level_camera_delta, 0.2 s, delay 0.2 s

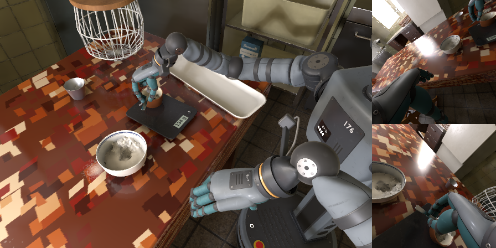R -135 581 630, -1 100 -7, -99 0 12, 7, tips 15 34 124, 24 56 126, 7 56 125, -10 43 56, -22 41 51. L 80 501 227, 0 100 0, 99 0 -15, 96, tips 15 12 123, 21 -106 124, 4 -106 125, -13 -107 122, -28 -104 102. Camera 1443, 0 75 66, 100 0 0

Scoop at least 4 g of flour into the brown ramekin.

R500491502468500504493t500515495i498492497m499491496r500500500l501499501 L500500500
